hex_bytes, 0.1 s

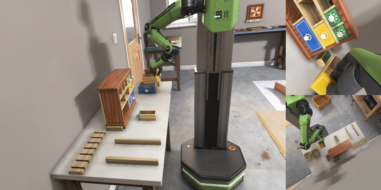R 49 449 1283, -1 90 43, -100 -4 7, 1, tips 16 39 124, 21 56 127, 5 55 125, -12 53 122. Base. Camera 663, -5 42 91, 99 11 0

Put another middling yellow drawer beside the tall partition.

8CB8187DF80587E7E7FFF800800800800800800800800800800800800800800800
